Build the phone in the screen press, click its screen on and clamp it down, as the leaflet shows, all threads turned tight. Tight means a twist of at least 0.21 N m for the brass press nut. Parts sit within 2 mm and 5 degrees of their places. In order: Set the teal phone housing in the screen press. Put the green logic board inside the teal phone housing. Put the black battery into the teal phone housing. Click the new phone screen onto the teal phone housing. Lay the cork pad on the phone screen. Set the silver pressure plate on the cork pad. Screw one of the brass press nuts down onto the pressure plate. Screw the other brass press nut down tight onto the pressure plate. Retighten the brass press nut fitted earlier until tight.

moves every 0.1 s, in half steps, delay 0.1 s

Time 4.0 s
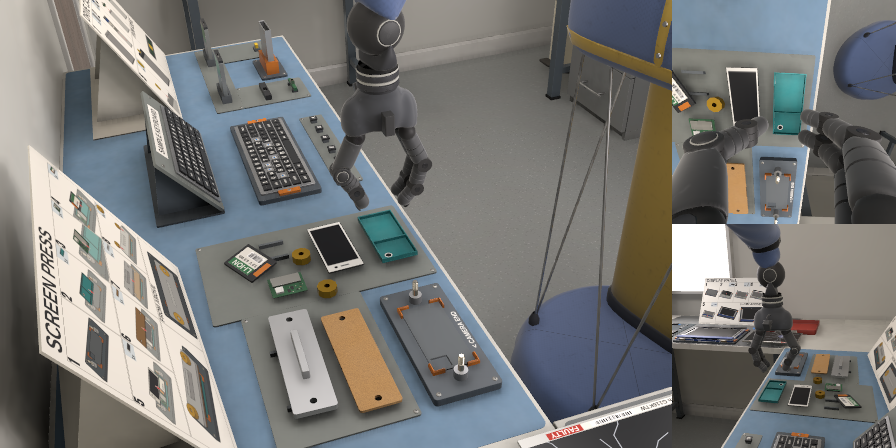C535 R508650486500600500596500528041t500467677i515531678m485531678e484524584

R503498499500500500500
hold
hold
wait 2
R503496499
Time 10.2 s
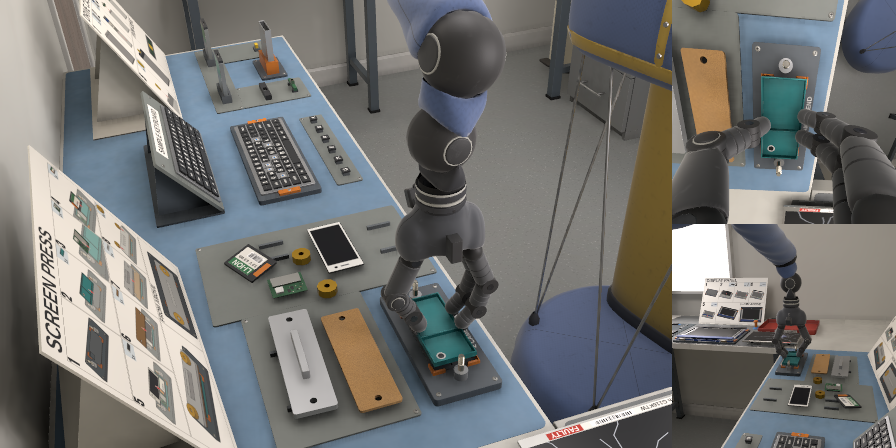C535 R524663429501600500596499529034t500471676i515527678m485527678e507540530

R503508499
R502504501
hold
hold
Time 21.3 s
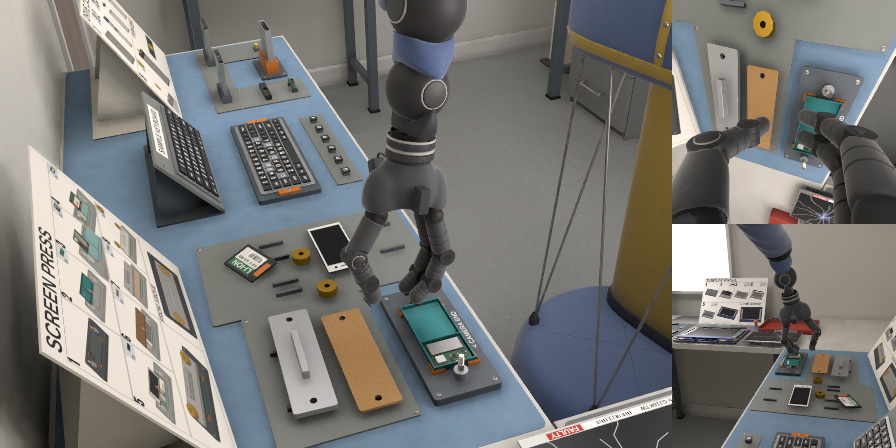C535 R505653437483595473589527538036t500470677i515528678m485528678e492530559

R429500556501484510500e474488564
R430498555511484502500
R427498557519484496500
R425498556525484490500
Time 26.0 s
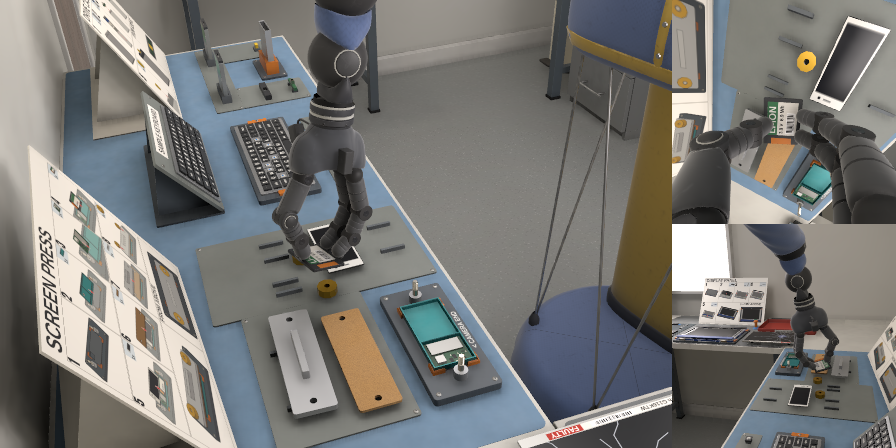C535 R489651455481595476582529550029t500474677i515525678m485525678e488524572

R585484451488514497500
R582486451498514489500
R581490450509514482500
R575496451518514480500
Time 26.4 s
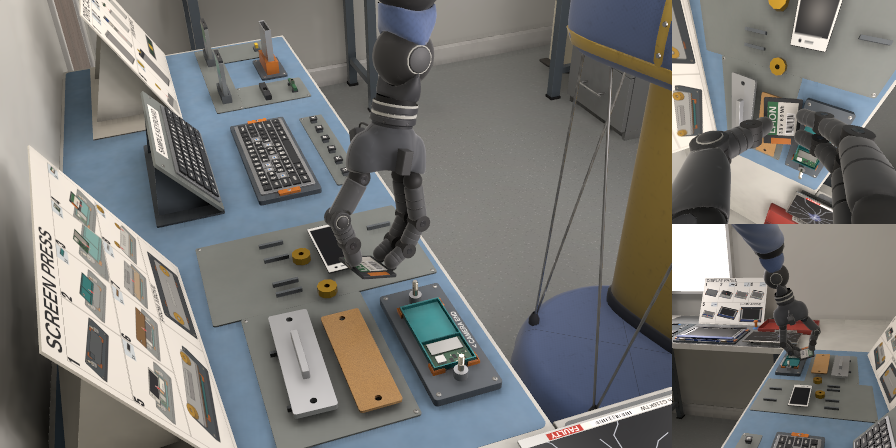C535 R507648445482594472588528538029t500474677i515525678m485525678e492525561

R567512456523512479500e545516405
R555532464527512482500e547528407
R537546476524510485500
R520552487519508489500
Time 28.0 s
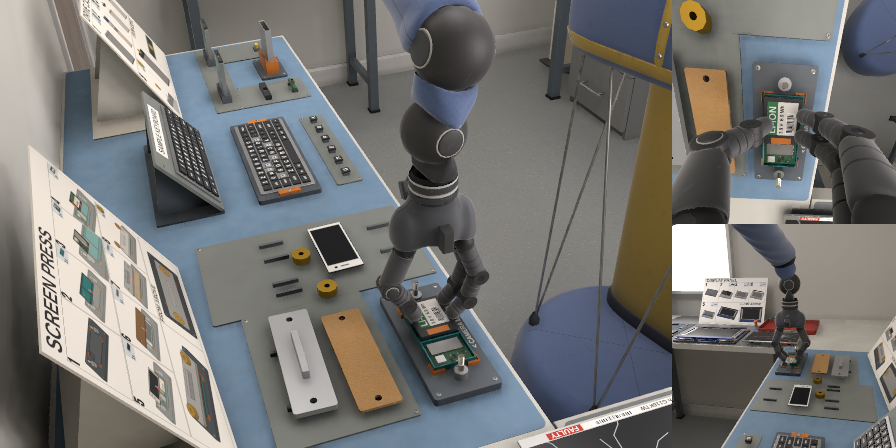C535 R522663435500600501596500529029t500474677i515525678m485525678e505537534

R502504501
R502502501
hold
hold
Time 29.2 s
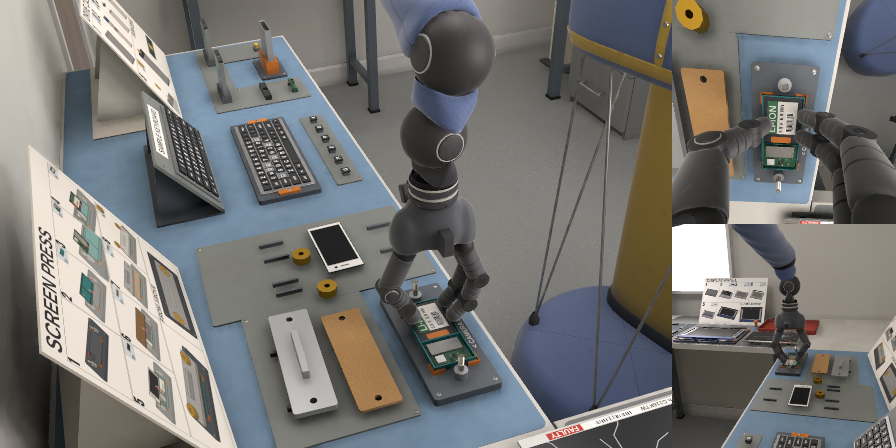C535 R522664435500600501596500529033t500472676i515527678m485527678e505538535

R503486499t500498501m500502501
R503488499m500501500
Rt500501500
Rm500499500
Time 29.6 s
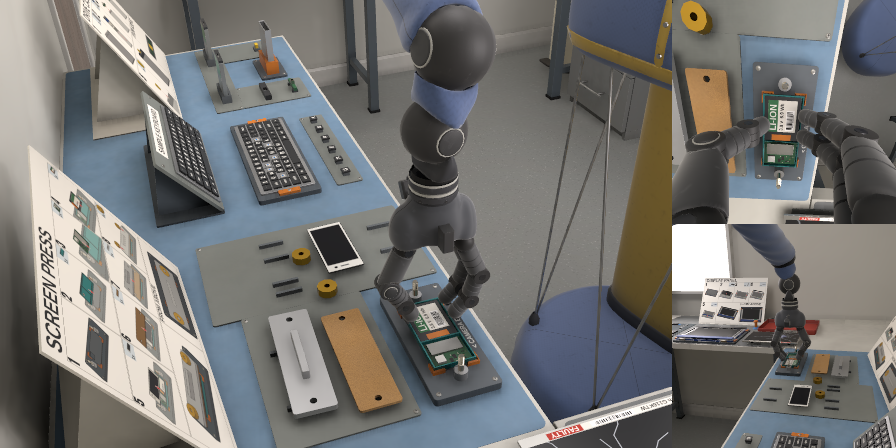C535 R522662435500600501596500529036t500470677i515528678m485528678e505537535

hold
R502496501t500497500i500503500m500503500
R501484503499500502500m500503500
R497472508495500504500
R491462521488500507500
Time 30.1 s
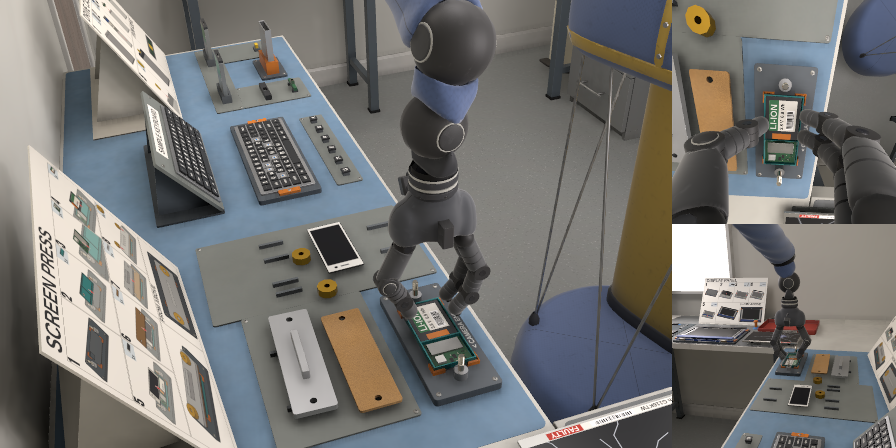C535 R521659436499600499596502529040t500468677i515531678m485531678e503535537

R481458536482500510500e461470567
R468466553477500513500e447472595
R459480566474500514500e442484610
R457494572476498515500
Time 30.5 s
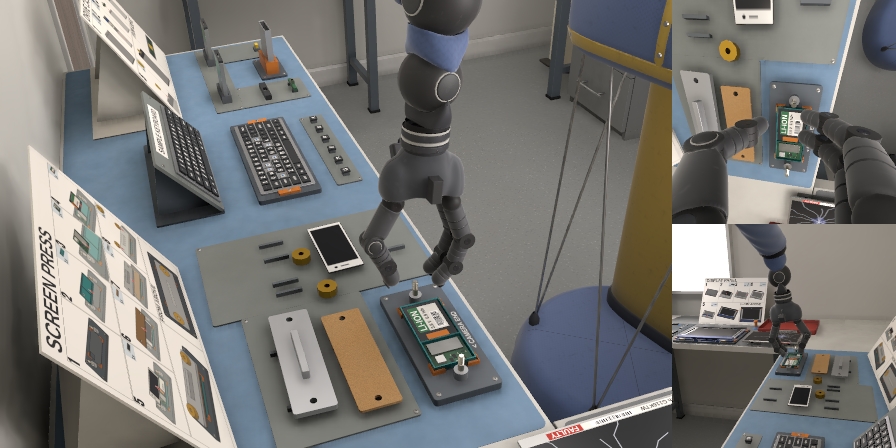C535 R515653446489598483595516527041t500467677i515531678m485531678e493528557

R456500574477498516500
R458504571487500513500
R458504568498500506500e475502570
R454502566511498498500e485494552
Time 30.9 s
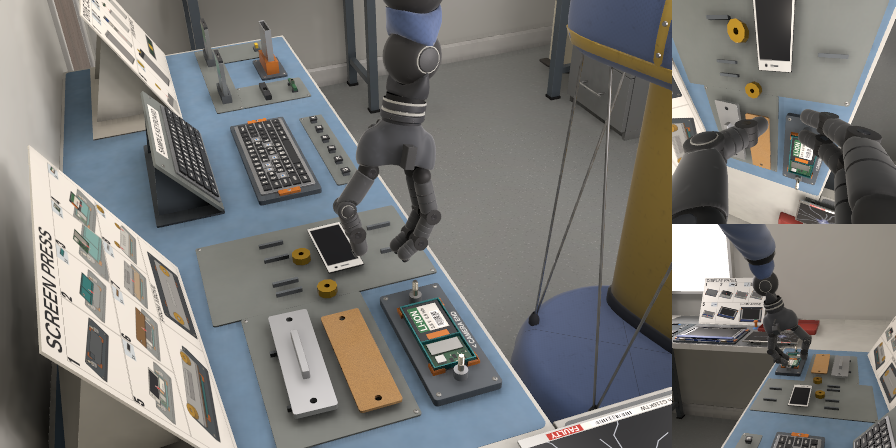C535 R504654462480594473593527526041t500467677i515531678m485531678e485528577

R452502566519498489500e490492541
R452502566525500483500
R454506563527500482500
R460512553525500483500
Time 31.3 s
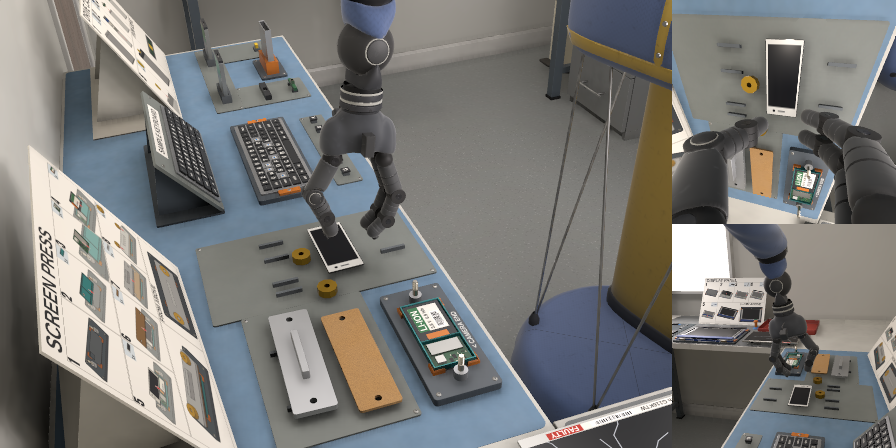C535 R494655477491599488595512530041t500467677i515531678m485531678e483527585

R470520542522500485500
R484522525515500488500
R494520513509500494500
R499510504
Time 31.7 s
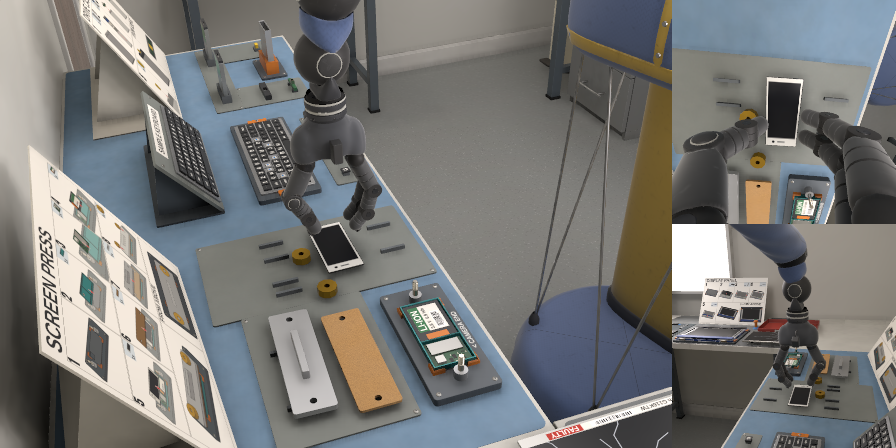C535 R489660484500600499595500531041t500467677i515531678m485531678e483530584

hold
hold
R503498499
hold
hold
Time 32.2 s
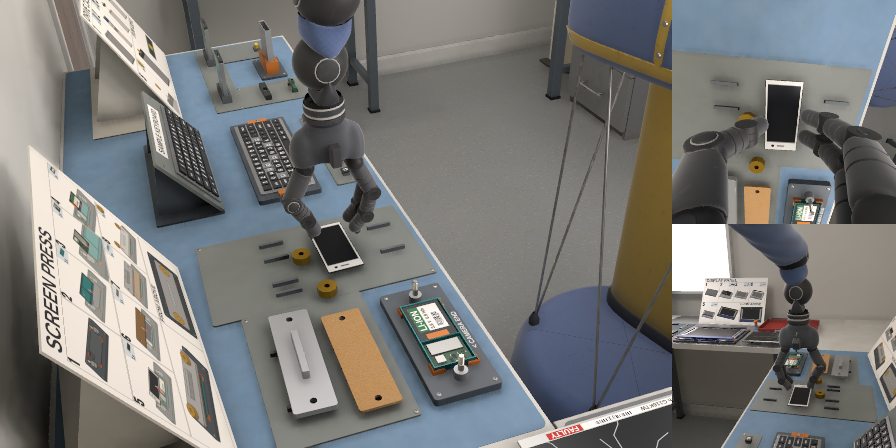C535 R489661484500600500595500531041t500467677i515531678m485531678e483530583

hold
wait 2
R503510495
R505522492501500498500
R504522493e501518484
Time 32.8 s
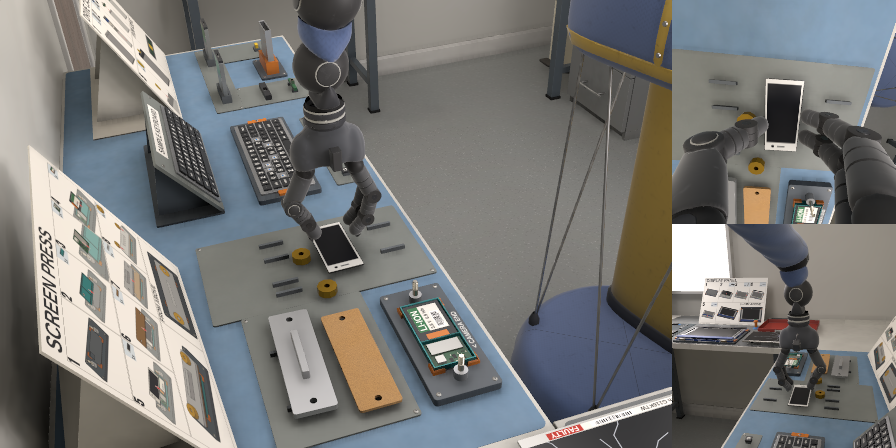C535 R489663483500600500595500531041t500467677i515531678m485531678e483532582

R504516498e501508491
R504512501e500512493
R504510501
R503506499
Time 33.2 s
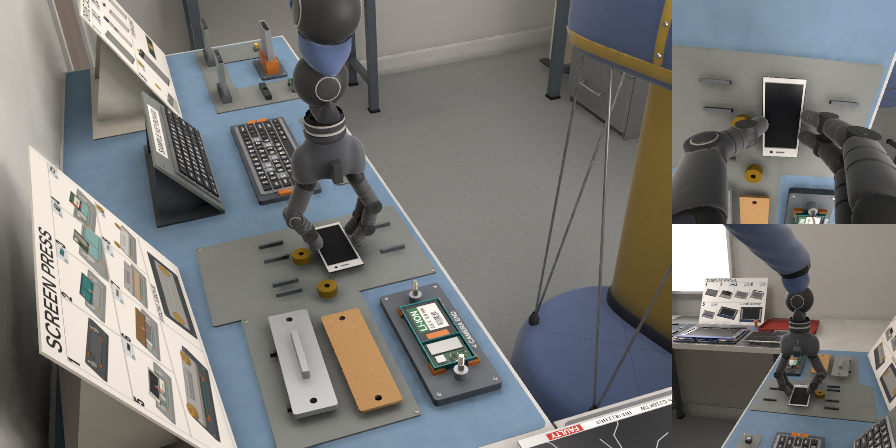C535 R489667483501600500595499531041t500467677i515531678m485531678e483533581

hold
hold
Rt500504500i500496500m500496500
Rt500505500i500495500m500495500
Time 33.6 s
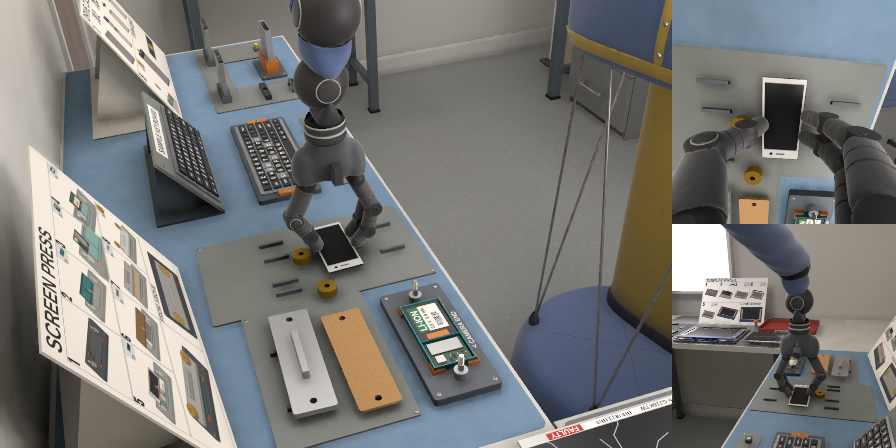C535 R489667483501600500595499531040t500468677i515530678m485530678e483533581

Rt500505500i500495500m500495500
Rt500505500i500499500m500495500
Rt500502499i500498499m500498499
Rt500505499i500496499m500496499
R504498498
R506482494498500503500t500504499m500496499
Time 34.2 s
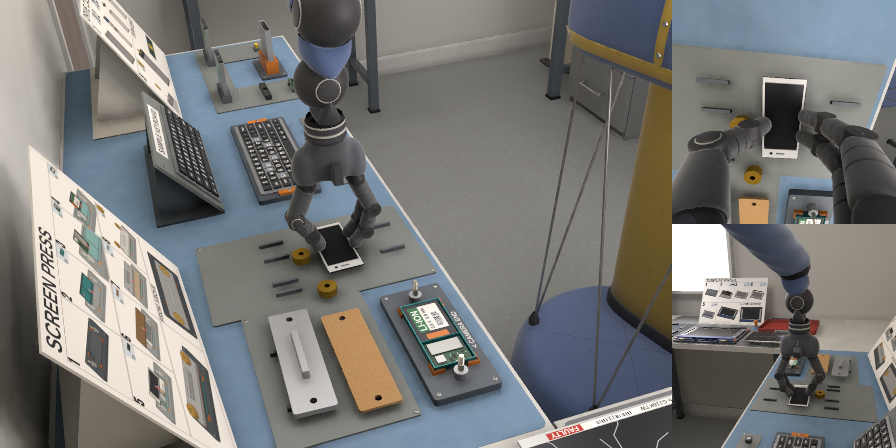C535 R489667483501600500595499531034t500472677i515528678m485528678e483533581

R510464488496500507500
R523446472490500508500
R535440454485500512500
R547448435479502517500e509478487
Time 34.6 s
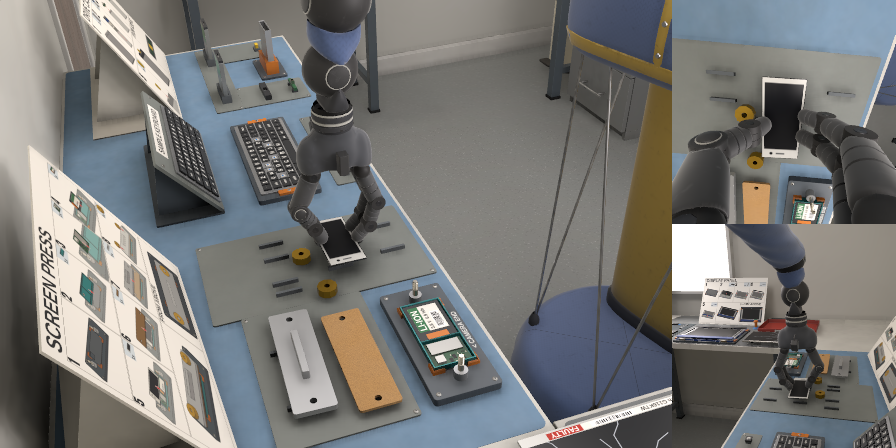C535 R492659478496600494595506531034t500472677i515528678m485528678e484528581

R560462420475502517500e510488473
R562472416473500516500e511500464
R562474414474500514500e511502464
R563474412481500507500e518504447
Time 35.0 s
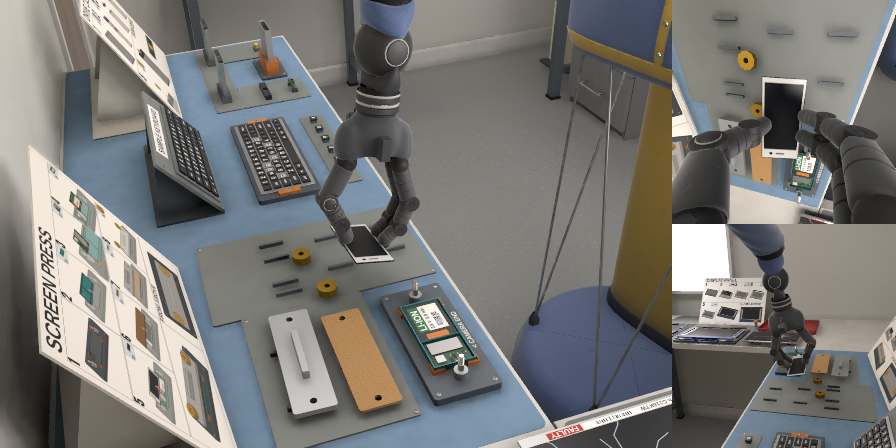C535 R504651460483596477593523527034t500472677i515527678m485527678e487526573

R561474411491500499500e526504431
R560480408505500492500e538504410
R555490412516500487500e550512392
R546510423523500484500e554520392
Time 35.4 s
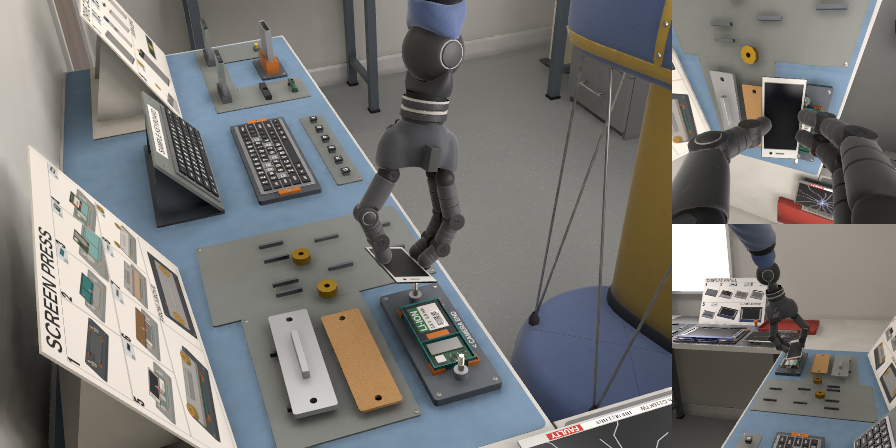C535 R517647441485596475594521527033t500472677i515527678m485527678e495526554

R538534439527500484500
R524552463526500486500
R513558480521502490500
R504548493513502494500
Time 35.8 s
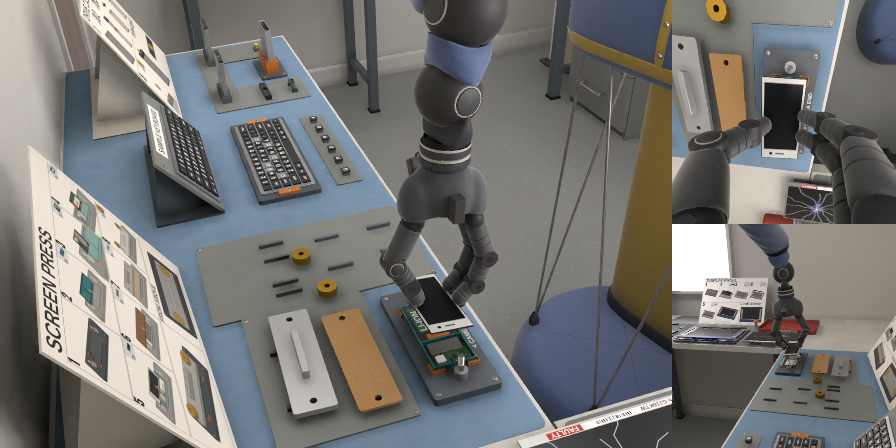C535 R523656430497600494596504529033t500472677i515527678m485527678e506534534

R503532499508500496500
R502514501
hold
hold
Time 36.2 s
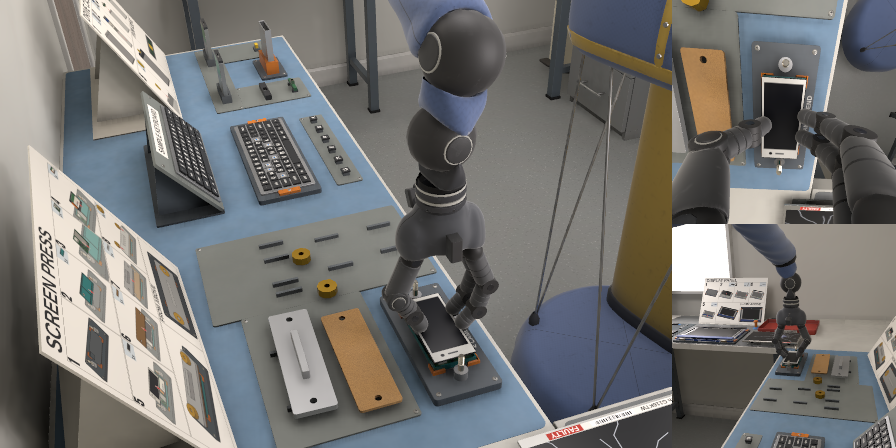C535 R524662429500600500596500529033t500472677i515527678m485527678e508538531

hold
R503498499502500501500
hold
hold
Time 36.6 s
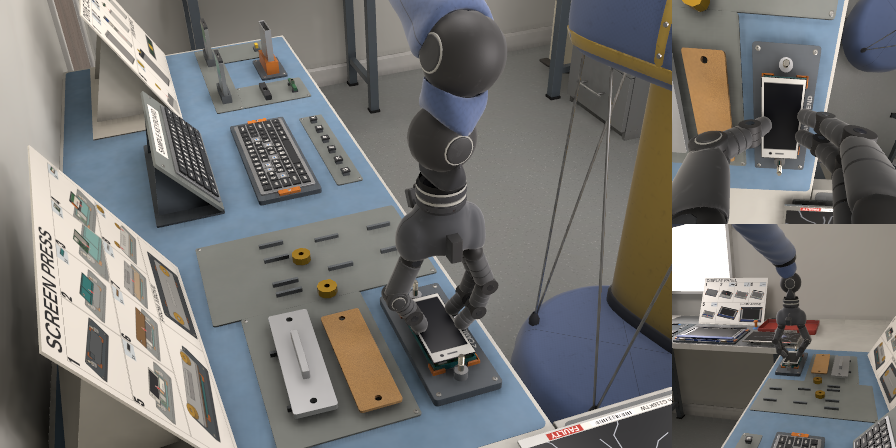C535 R524662429500600500596500529033t500472677i515527678m485527678e508538530

R503500502
R503504502
R503508499501500498500
R503506499
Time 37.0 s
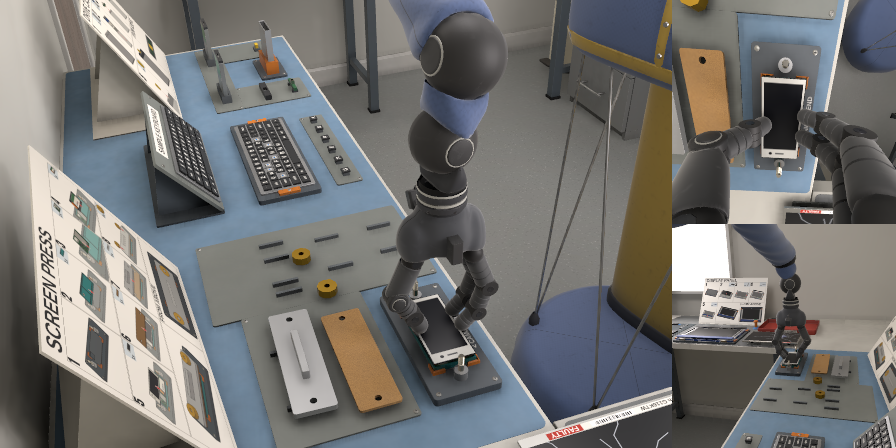C535 R524663429501600500596499529032t500472677i515527678m485527678e508539530

hold
hold
R502504501
R502508501t500502499i500498499m500498499
R503510499t500501500i500499500m500499500
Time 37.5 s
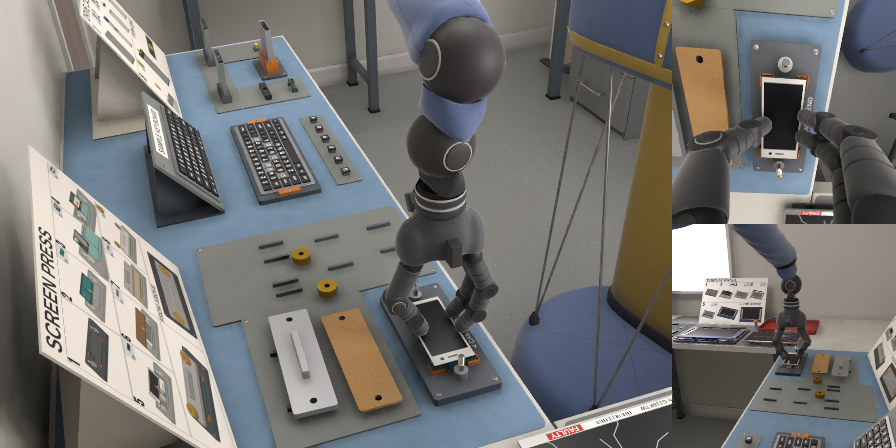C535 R524664429501600500596499529032t500472676i515527678m485527678e508539530

R503514499t500500501
R503516499t500500501m500500501
R502518501t500503499i500497499m500497499
Rt500506498i500495499m500495499
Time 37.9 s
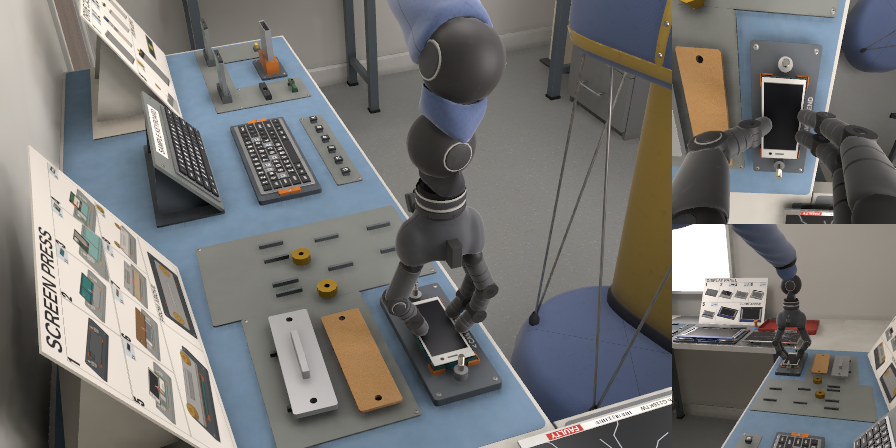C535 R524664429501600500596499529032t500472676i515527678m485527678e508539530

Ri500494499
R503508499t500508498i500493499m500493499
R503500499t500511497i500490498m500491498
R504498501t500512496
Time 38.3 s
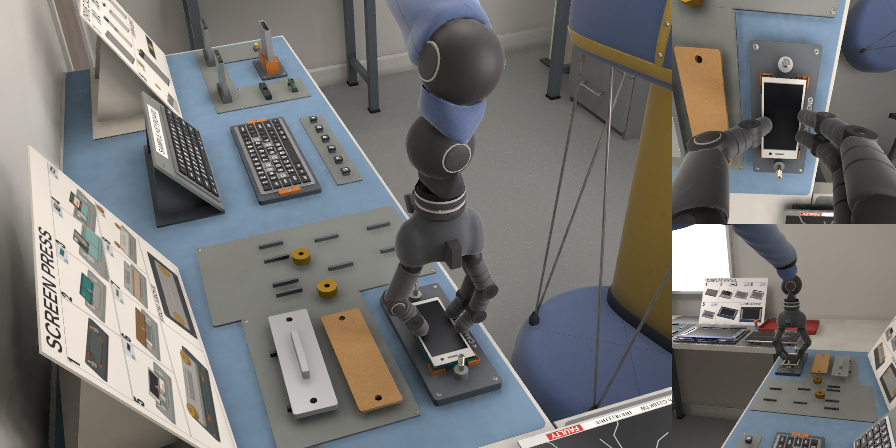C535 R524664429501600501596499529032t500473676i515527678m485527678e508539530

Rt500511497
Rt500510497i500492498m500492498
Rt500509498m500493498
Rt500508498i500493498
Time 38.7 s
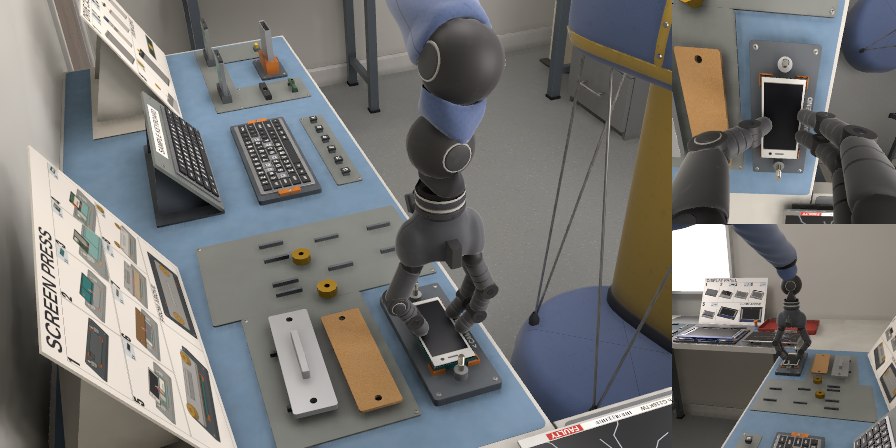C535 R524664429501600501596499529032t500472676i515527678m485527678e508539530

Ri500494498m500494498
Rt500506498i500495499m500495499
Rt500502499i500498499m500498499
Rt500498500i500502500m500502500
Rt500496500i500504500m500504500
Rt500496500
Rt500495501
R500496500
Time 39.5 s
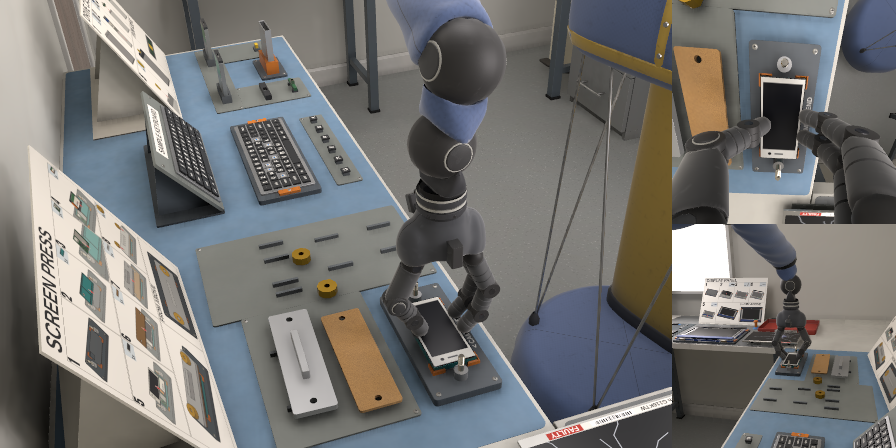C535 R524664429501600501596499529037t500471676i515530678m485530678e508539530

R500488500t500495501
R500486500t500497501
R503492499t500501500
hold
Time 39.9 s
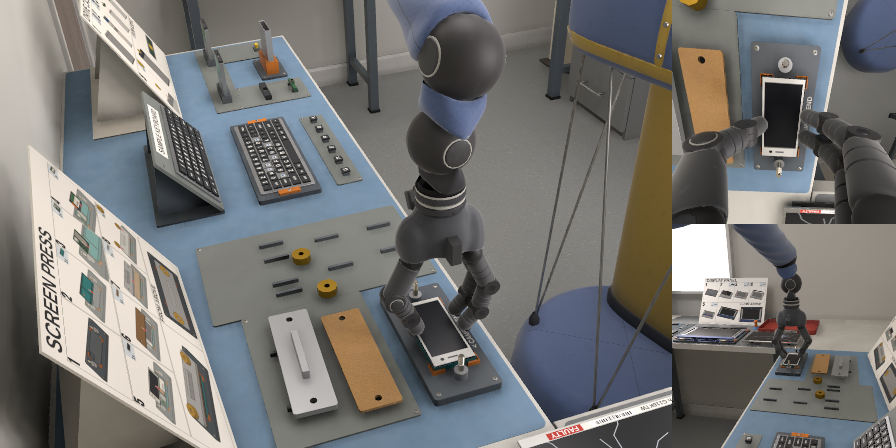C535 R524662429501600501596499529042t500466677i515531678m485531678e508538530

hold
hold
R498482499496500502500
R489468498492500504500
R469460492486500507500e484472528
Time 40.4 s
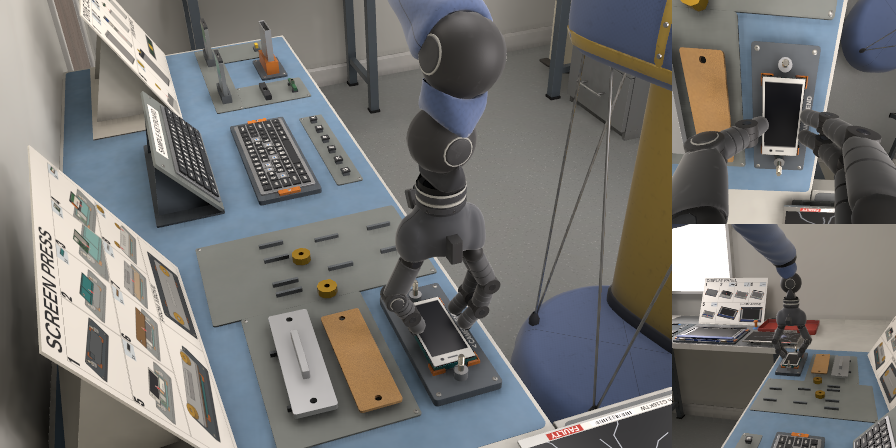C535 R523660429500600499596501529040t500468677i515531678m485531678e507536532

R451462487482500510500e479474536
R431474481487500508500
R418490475
R425510472507500497500
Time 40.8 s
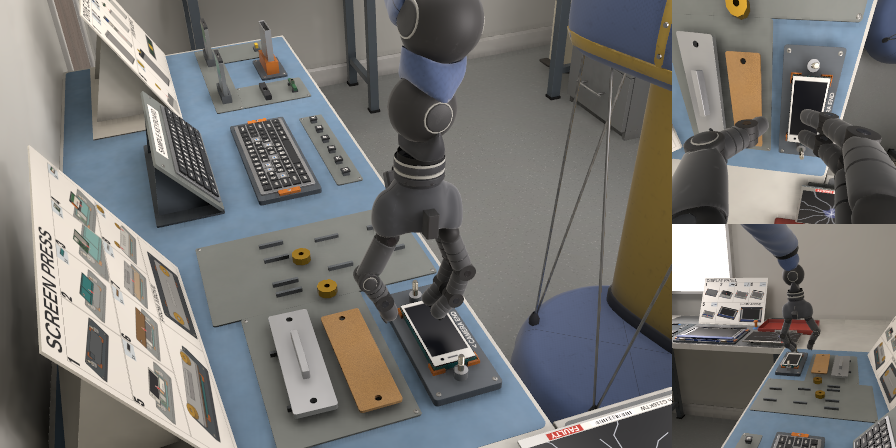C535 R510654425494599489595509528040t500468677i515531678m485531678e504533537

R439520477514500493500
R461522484514500493500
R481520492511500495500
R496510499506500499500
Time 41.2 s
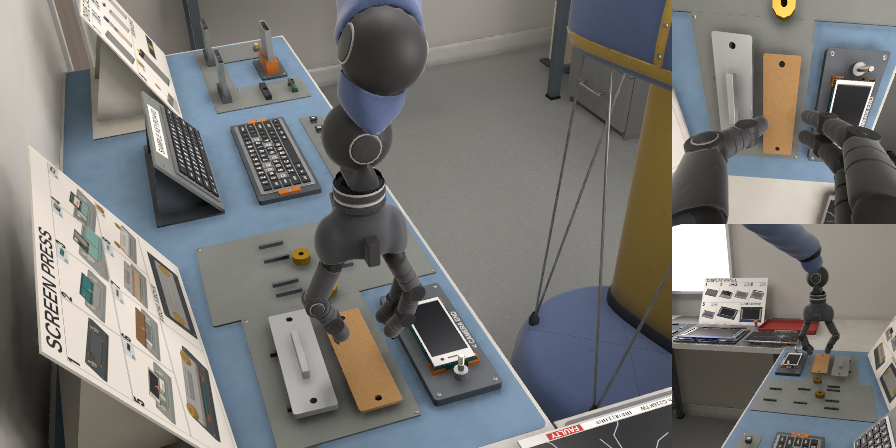C535 R498659421500600498596501529040t500468677i515531678m485531678e511539527

hold
hold
hold
R500512500502500501500
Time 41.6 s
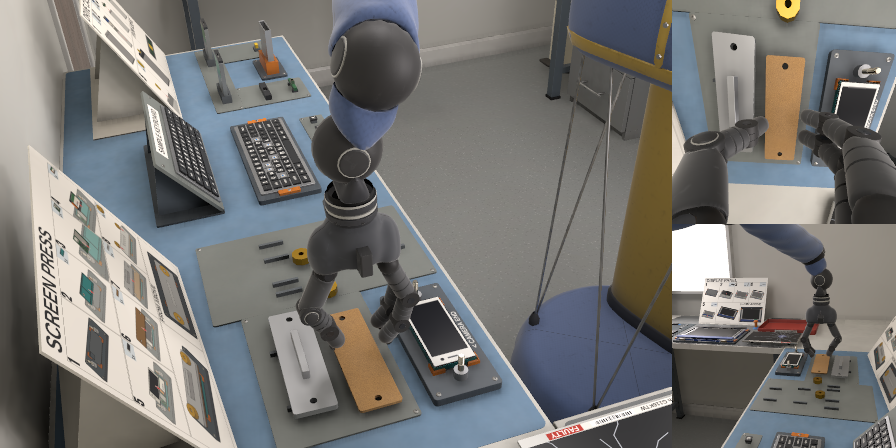C535 R498659421500600500596500529040t500468677i515531678m485531678e511539526

R500524500
R503526499
R503520499
R504514501
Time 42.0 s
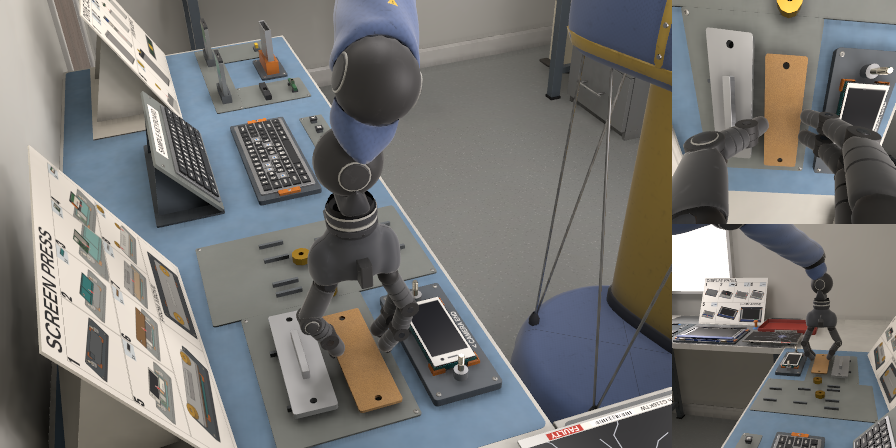C535 R497664421500600500596500529040t500468677i515531678m485531678e512543524

R502510501
R502504501
hold
hold
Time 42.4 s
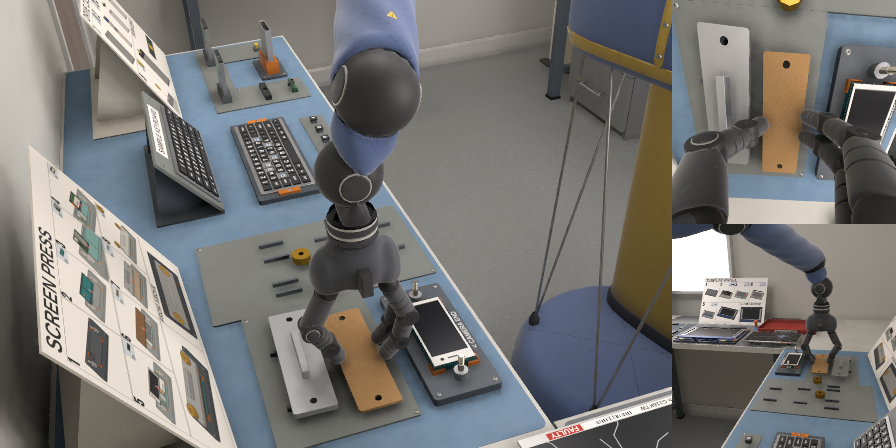C535 R497667421500600500596500529040t500468677i515531678m485531678e512544524

hold
hold
hold
R503498502
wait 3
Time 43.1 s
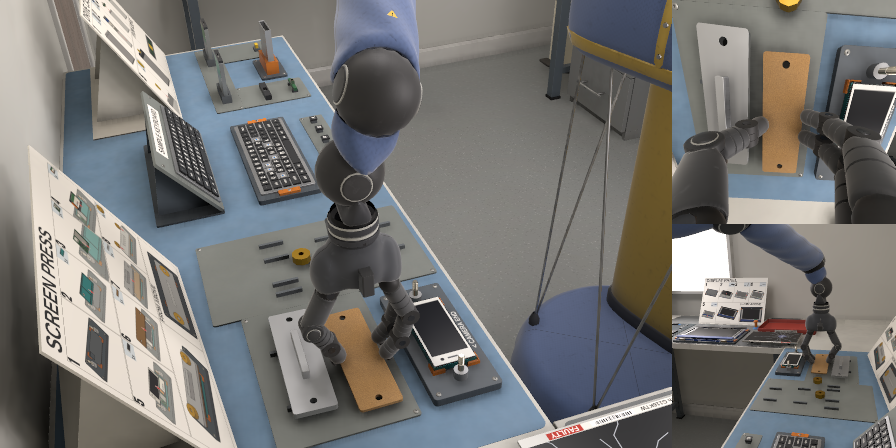C535 R498667422500600500596500529040t500468677i515531678m485531678e512544524

Rt500505500i500495500m500495500
hold
Rt500505500i500495500
Rt500505500i500495500m500495500
Rt500501500i500499500m500499500
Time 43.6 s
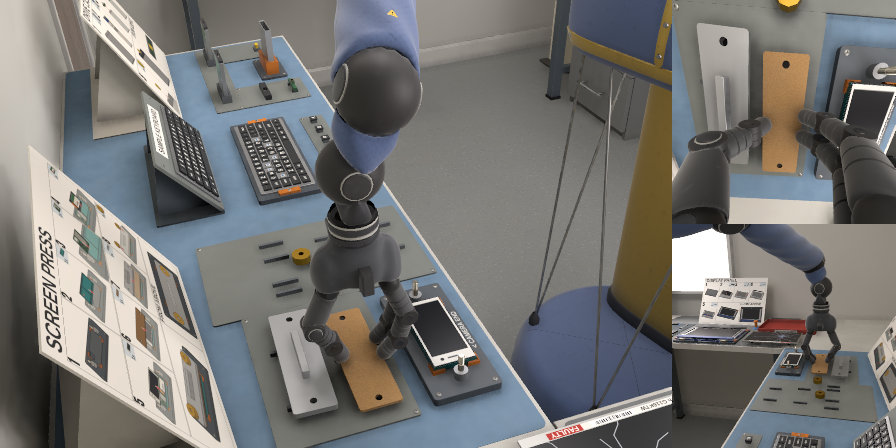C535 R498666422500600500596500529032t500472677i515527678m485527678e512544524

Rt500504498i500497499m500497499
Rt500505498i500496499
Rm500496499
R504490501499500502500i500496499
R509474504495500504500
R523456508488500507500
R544444517482500510500e459456559
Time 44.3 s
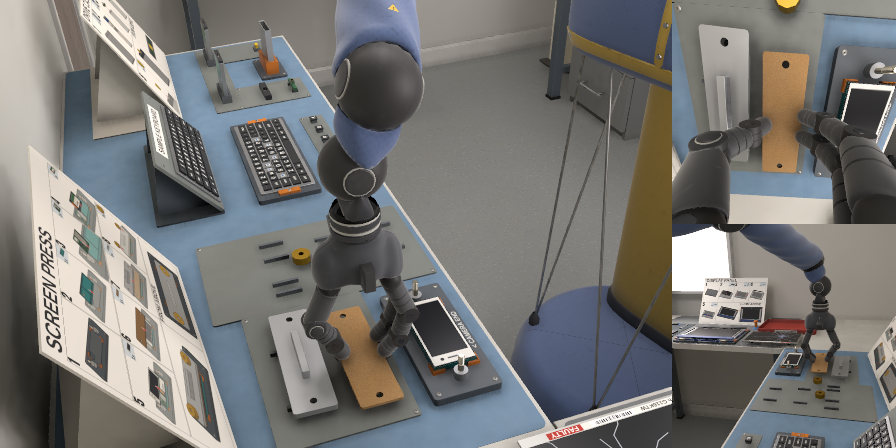C535 R499663422498600498596503529032t500472677i515527678m485527678e508539530

R566444524483500508500e465452556
R585450527
R586472523502500497500
R574496518515500491500
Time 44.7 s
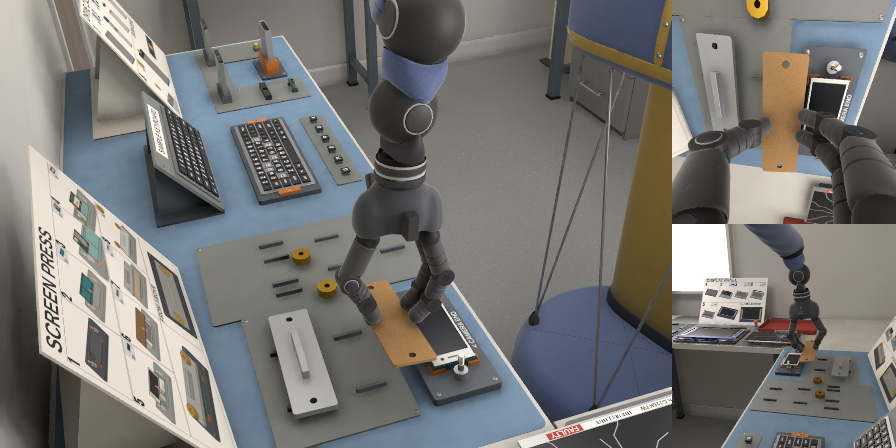C535 R514652427493599488595510528032t500472677i515527678m485527678e504530538

R553514511519500489500
R534524506515500491500
R516520505511500495500
R508508503
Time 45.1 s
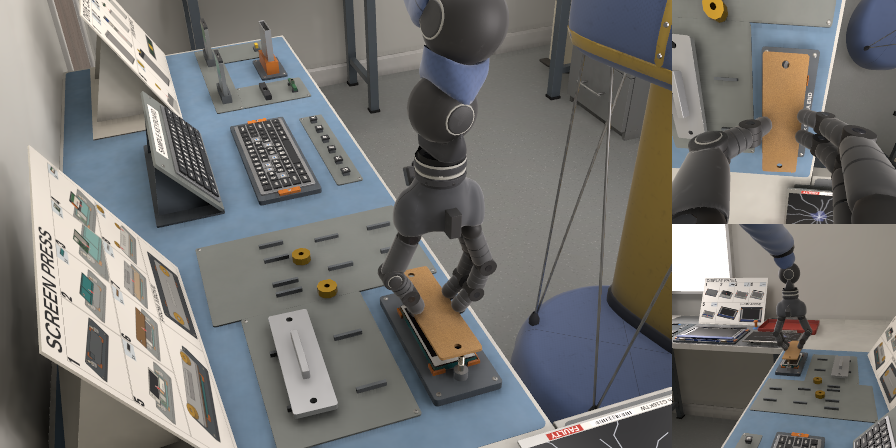C535 R524656429499600499596501529032t500472677i515527678m485527678e508533532

hold
hold
hold
R501500498501500498500
